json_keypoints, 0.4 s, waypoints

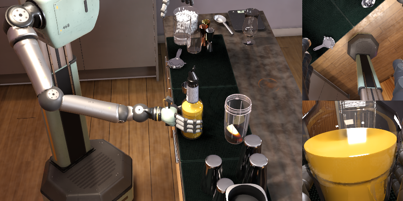R 768 61 100, 81 59 -1, 59 -81 0, 97, tips 0 -58 146, 23 57 147, 0 57 147, -23 57 147. L 515 222 430, 0 0 -100, 0 -100 0, 126, tips 0 76 145, 23 -74 147, 0 -74 147, -23 -74 147. Camera 1605 -1044 1323, -54 55 -64, 73 68 -4
{"right": {"points": [671.4, -10.1, 101.5, 733.7, 108.1, 100.2, 802.9, 13.4, 100.7], "thumb": [0.0, -57.6, 146.2], "index": [23.0, 57.3, 147.4], "middle": [0.0, 57.3, 147.4], "ring": [-23.0, 57.3, 147.4]}, "left": {"points": [514.9, 222.2, 550.5, 514.8, 149.0, 430.6, 514.8, 295.1, 430.4], "thumb": [0.0, 75.7, 144.9], "index": [23.0, -74.1, 146.5], "middle": [0.0, -74.1, 146.5], "ring": [-23.0, -74.1, 146.5]}}

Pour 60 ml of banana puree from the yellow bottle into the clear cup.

{"right": {"points": [677.2, -6.0, 101.4, 737.8, 114.6, 99.9, 810.6, 14.5, 100.4], "thumb": [0.0, -61.4, 144.7], "index": [23.0, 60.2, 146.8], "middle": [0.0, 60.2, 146.8], "ring": [-23.0, 60.2, 146.8]}, "left": {"points": [514.9, 221.8, 550.5, 514.9, 148.6, 430.6, 514.9, 294.7, 430.4]}}
